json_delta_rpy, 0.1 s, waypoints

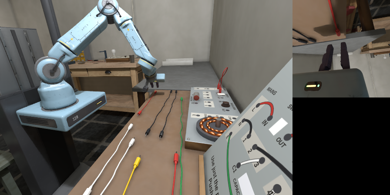R 454 325 57, -5 58 -81, -100 -9 -1, 21. Base. Camera 693 -494 304, -31 88 -35, 95 31 -7

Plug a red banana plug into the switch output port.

{"arm": {"position": {"x": -2.7, "y": 7.3, "z": -12.0}, "rotation": {"roll": -0.4, "pitch": -0.5, "yaw": 0.2}}, "base": {"forward": 0.0, "left": 0.6, "turn_left": 0.0}}
